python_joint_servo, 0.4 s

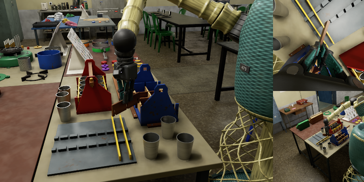R joints 121 26 53 108 112 62 29, 692 -37 940, 0 0 -100, 62 -78 0, 5. Torso joints 608. Base. Camera 809 784 1337, -17 -90 -41, -98 20 -1
arm.servo_j([2.108, 0.453, 0.923, 1.885, 1.954, 1.084, 0.507])
arm.gripper.move(0.005)
torso.move(0.608)
base.move(0.000, 0.000, 0.000)

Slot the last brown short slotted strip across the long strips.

arm.servo_j([2.256, 0.544, 0.799, 2.158, 1.928, 0.980, 1.121])
arm.gripper.move(0.000)
